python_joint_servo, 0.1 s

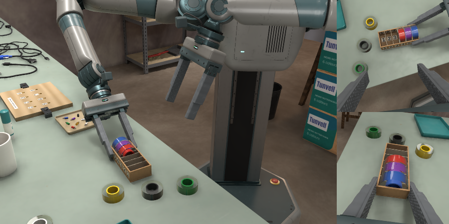R joints 39 102 -77 126 124 0 130, 471 -448 20, 70 42 -58, 51 -86 0, 59. L joints 101 -8 -89 96 -96 71 45, 483 -285 166, 19 -36 -91, -89 -46 0, 100. Torso joints 610. Camera 1261 -296 552, -89 -2 -46, -2 100 0
right.servo_j([0.677, 1.777, -1.343, 2.207, 2.159, 0.007, 2.266])
right.gripper.move(0.059)
left.servo_j([1.760, -0.142, -1.548, 1.675, -1.680, 1.234, 0.777])
left.gripper.move(0.100)
torso.move(0.610)

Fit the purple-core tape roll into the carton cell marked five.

right.servo_j([0.995, 1.775, -1.601, 2.165, 2.201, -0.093, 2.196])
right.gripper.move(0.058)
